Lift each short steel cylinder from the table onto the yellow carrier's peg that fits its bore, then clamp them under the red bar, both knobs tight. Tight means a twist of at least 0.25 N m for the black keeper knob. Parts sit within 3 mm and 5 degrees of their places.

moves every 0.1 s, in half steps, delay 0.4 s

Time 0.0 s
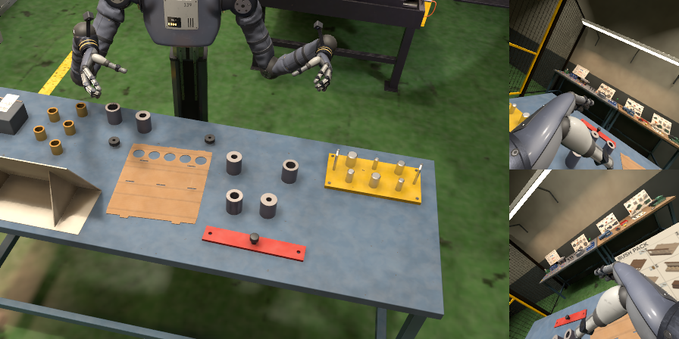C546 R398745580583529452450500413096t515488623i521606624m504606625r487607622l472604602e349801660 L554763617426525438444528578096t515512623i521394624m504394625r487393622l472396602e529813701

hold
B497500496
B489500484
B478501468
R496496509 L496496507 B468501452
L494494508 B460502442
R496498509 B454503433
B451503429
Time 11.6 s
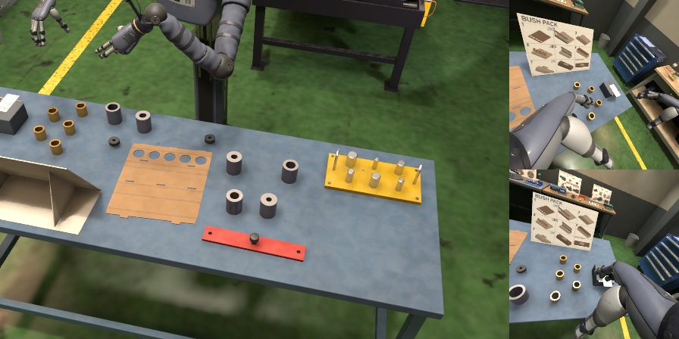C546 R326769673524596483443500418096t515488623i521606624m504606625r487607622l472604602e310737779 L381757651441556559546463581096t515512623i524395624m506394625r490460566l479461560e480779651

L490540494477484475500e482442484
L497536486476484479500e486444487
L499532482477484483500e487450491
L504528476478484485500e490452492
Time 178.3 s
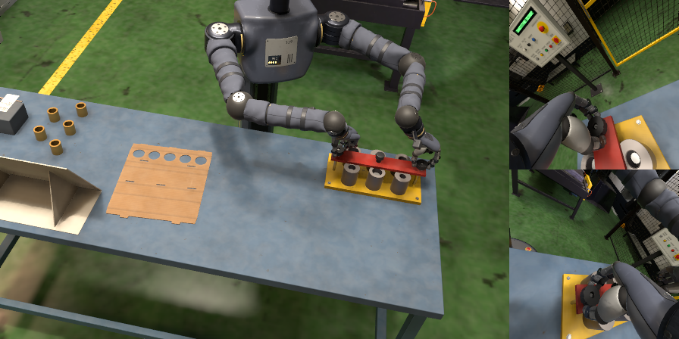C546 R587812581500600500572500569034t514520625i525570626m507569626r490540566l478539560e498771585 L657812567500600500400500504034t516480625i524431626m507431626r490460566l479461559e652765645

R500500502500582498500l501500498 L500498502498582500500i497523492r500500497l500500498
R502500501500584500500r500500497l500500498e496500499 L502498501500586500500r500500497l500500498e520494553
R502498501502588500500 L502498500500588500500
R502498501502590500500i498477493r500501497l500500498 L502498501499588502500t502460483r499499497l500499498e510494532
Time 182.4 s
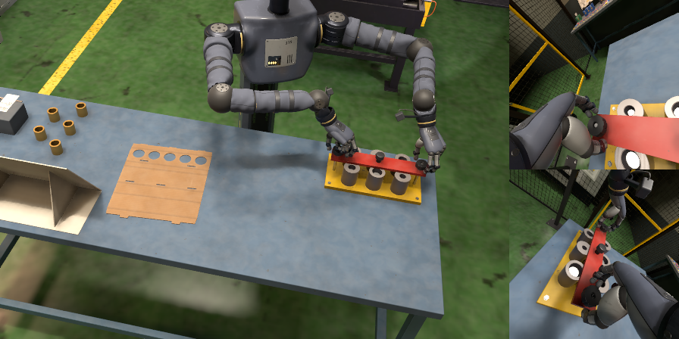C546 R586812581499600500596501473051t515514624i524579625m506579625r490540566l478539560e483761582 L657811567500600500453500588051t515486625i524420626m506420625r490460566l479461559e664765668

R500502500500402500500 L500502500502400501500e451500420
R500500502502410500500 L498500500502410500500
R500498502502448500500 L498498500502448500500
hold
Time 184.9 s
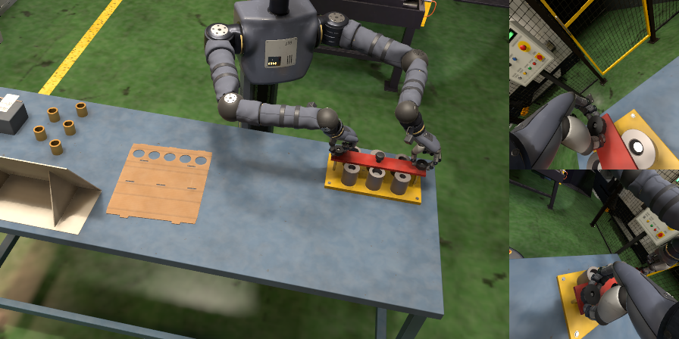C546 R586812580499600500589501546032t514523624i525571626m506569625r490540564l479539558e492771584 L657812567500600500405500532032t516477624i524430626m506430625r490460564l479461558e656765651

R500500502500588500500 L500500502499588502500r500500497l500500498
R502500501500588500500r500501497l500500498 L502498500499586502500
R502500501500586500500 L502498500498582500500t502459482r500499498l500499498
R504500501500584500500 L502498500498582500500
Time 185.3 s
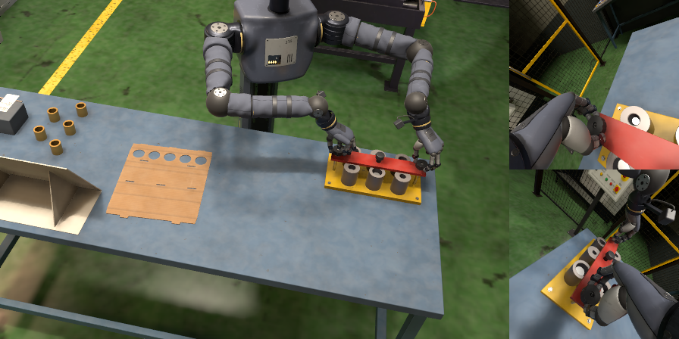C546 R586812580500600500599500485031t514523624i526569625m506568625r490540561l479539555e482765582 L657812567501600501443500582031t517477625i524430625m505431625r490460561l479460555e663763664

R504500499500582502500t509542483m500481492r500501498l500501499 L502500500500582500500
R504500499500584502500 L502500500500582500500r499499499l500499499
R504500499499588502500e577496520 L502498500500586500500
R504500501499598502500t511543482i495479493r499501499l500501499e589474527 L502500500500598502500
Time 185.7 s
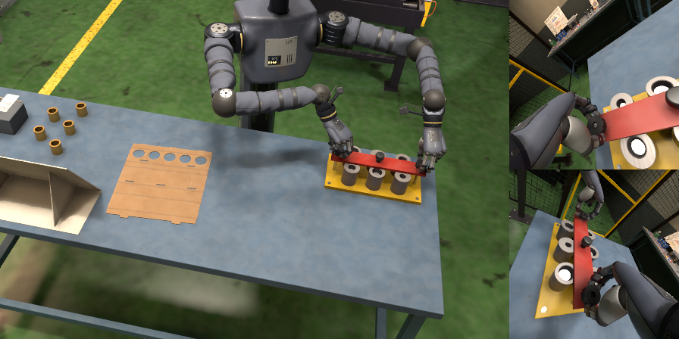C546 R586812581501600500570500429031t512523624i526568625m505568625r490541558l479539553e487766583 L657812567500600500502500600031t517476625i525431625m505430625r491460558l479459553e665765670

R504500501500590502500e579466527 L502500500500590502500t501459482r500499499
R504500499500552502500 L500498498498552500500
L500498498500516500500
hold
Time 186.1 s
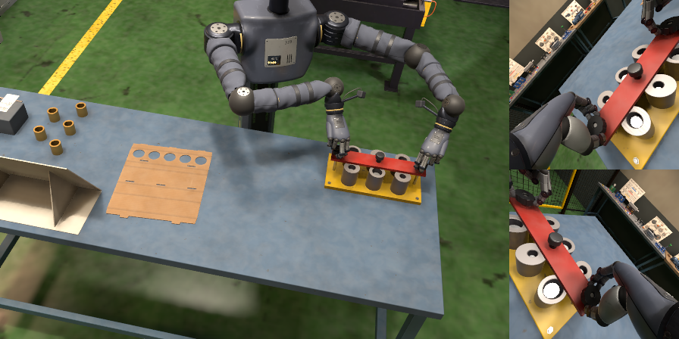C546 R586812581501600500505500400031t512522624i525568625m506568625r490541556l478540552e506764587 L657812567500600500568500573031t517476625i525431625m505430625r490459557l478458552e660768659

hold
hold
Rt510537486i498481494m500484493r500501500l500501500 Lt501464487i496520494m500518493r500499499
R506500499500498500500t504516497i499492498m500493498 L502500500500498500500t500484496i498508498m500508498
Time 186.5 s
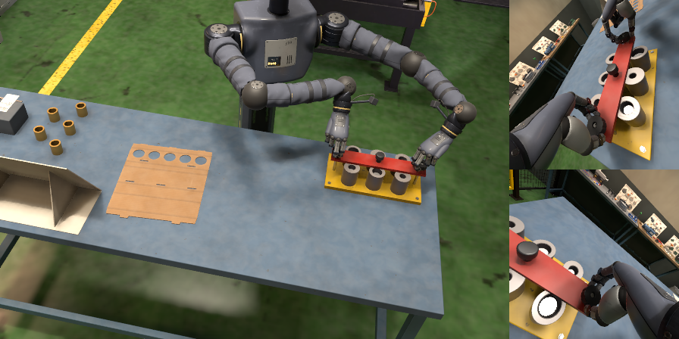C546 R586812581500600500482500402031t512522624i523569625m506568625r490542556l478541551e511762589 L657812567500600500583501556031t516477624i525431625m505430625r490458556l478458551e657768652

R506500499500494500500t500499500i500501500m500501500r500499500l500499500 L502500500500494500500t500501500i500499500m500499500r500501500
R506500499500488500500t500498500i500502500m500502500r500499500l500499500 L502500500500488500500t500502500i501498500m500498500r500501500
R504500499500472502500t500498500i500503500m500503500 L502500500500472500500t501502500i501497500m500497500
R502500500500454502500t501497500i500504500m500503500 L502500500500452500500t500502500i500496500m500496500
R498500500500434502500t502492500i500510500m500510500r500499502l501500502 L500500502500432500500t500509500i500490500m500490500r500501502l500501501
R496500501502418500500t503493500i500508500m500508500r500499506l501499503e428494477 L499498502500418500500t500507500i499491500m501493500r500501506l500502505
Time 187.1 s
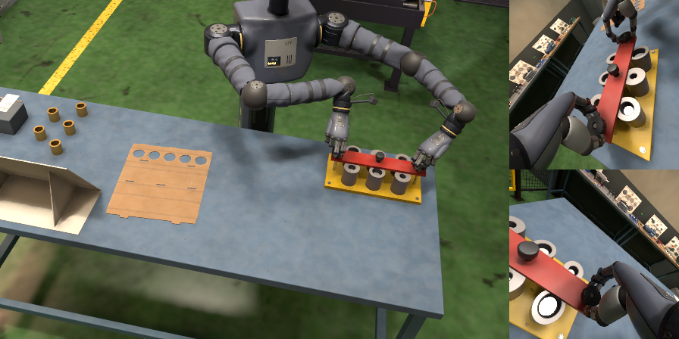C546 R586812581501600500484500401033t512520624i524569626m506568625r490542556l478542551e511762589 L657812567500600500582500557034t515478625i524430626m505430626r490457556l478458551e657768653

R496498501502412500500t502496500i500505500r500499505l501498504 L496498501500414500500i499496500m501496500r500501505l500501504
R498500500500414500500t501501500l501499505 L498500499498414500500t500500499l500501503
R498502500500416500500m501500500r500501504 L500502500498416500500t500499500r500499504l500500502
R500500500502414500500l500500503e444502491 L500500500500416502500
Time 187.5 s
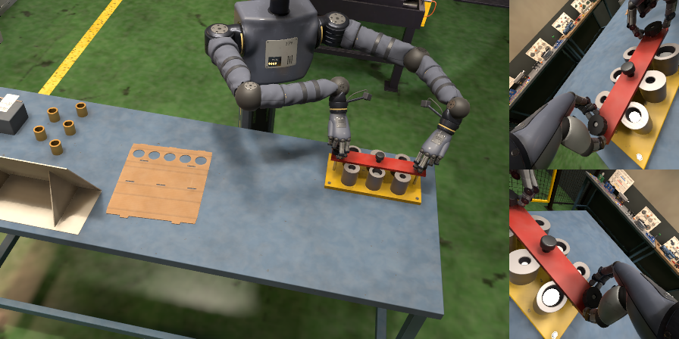C546 R587812580500600500517500401043t512516624i524574626m506574626r490541556l478541551e503761586 L657812567500600500558500581043t515482625i525425626m505424626r490459556l478459551e662769662

R500500500502414500500t501501500l500500502e457492494 L500500500500414502500
R500498498502416500500r500500502l500500502 L500498498500414500500r500500502l500500502
R498498499502418500500 L500498498500416500500
R500500500502418500500t500501500 L500500498500418500500r500501501
